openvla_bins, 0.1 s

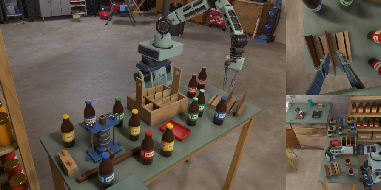R 517 -56 1435, -5 87 49, -86 -29 43, 26. Base. Camera 779, 5 -87 -49

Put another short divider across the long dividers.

132 131 131 129 129 129 48 128 128 128
